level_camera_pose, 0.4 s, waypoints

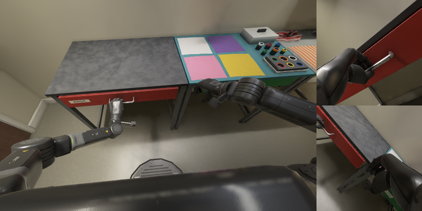R 199 459 350, -8 99 15, -45 -17 87, 30, tips 15 24 124, 21 69 125, 4 69 125, -12 69 122, -27 71 110. L -242 659 453, -8 64 76, 6 77 -64, 0, tips 16 -41 123, 23 -51 124, 4 -48 125, -12 -53 121, -27 -56 109. Base. Head -5 56. Camera 1412, 0 84 55, 100 0 0
R550615338492599515455483587030t500500500i500500500m500500500r500500500l500500500 L439665363492564576506577436000t500500500i500500500m500500500r500500500l500500500 B500500500 E500500

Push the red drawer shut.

Rr499499499 L440664366493564576506577436000t504468483i497514493m500503499r501501499l501506498 E501500
